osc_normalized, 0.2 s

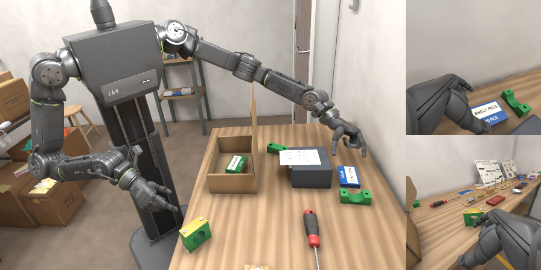R 435 -68 74, 17 68 -71, 97 -25 0, 42, tips 13 2 104, 13 76 105, 5 37 62, -8 34 56, -17 33 50. L 635 448 68, 43 -53 -73, -78 -63 0, 46, tips 13 1 104, 13 -80 106, 5 -36 62, -8 -34 55, -18 -33 50. Base. Camera 990 -218 589, -77 40 -50, 54 83 -16

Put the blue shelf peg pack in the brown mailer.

[0.000, 0.000, 0.000, 0.000, 0.000, 0.000, -0.04, 0.000, 0.000, 0.000, 0.000, 0.000, 0.000, 0.000, 0.000, 0.000, 0.000, 0.000, 0.000, 0.000, 0.000, 0.000, 0.043, -0.051, -0.100, -0.003, 0.001, 0.014, -0.15, 0.000, 0.000, 0.000, 0.000, 0.000, 0.000, 0.000, 0.000, 0.000, 0.000, 0.000, 0.000, 0.000, 0.000, 0.000, 0.000, 0.000, 0.000]
